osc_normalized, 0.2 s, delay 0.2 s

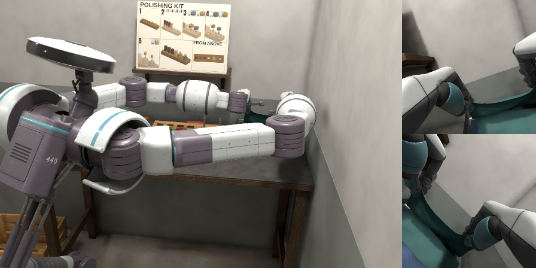R 1058 -365 923, 57 8 -82, 71 45 54, 0, tips 20 49 154, 32 62 155, 6 62 155. L 984 -192 924, 58 4 -81, -71 -47 -53, 0, tips 19 -48 154, 26 -64 155, 6 -62 153. Base. Camera -582 -867 1582, 78 46 -43, 52 -85 3

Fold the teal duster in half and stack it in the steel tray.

[0.041, 0.023, 0.058, 0.000, 0.000, 0.000, 1.00, 0.000, 0.000, 0.000, 0.000, 0.000, 0.000, 0.000, 0.000, 0.000, 0.032, 0.017, 0.059, 0.000, 0.000, 0.000, 0.99, 0.000, 0.000, 0.000, 0.000, 0.000, 0.000, 0.000, 0.000, 0.000, 0.000, 0.000, 0.000]
